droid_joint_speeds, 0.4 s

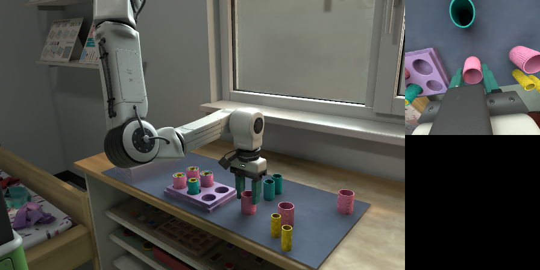R joints -44 -30 48 113 22 -92 1, 561 -209 59, 0 0 -100, 0 -100 0, 44. Torso joints 599. Base. Camera -179 -735 549, 69 65 -31, 67 -74 -5

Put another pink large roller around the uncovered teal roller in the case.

[0.00, 0.00, 0.01, 0.06, 0.01, -0.05, 0.01, 0.59, 0.000, 0.000, 0.000, 0.000]
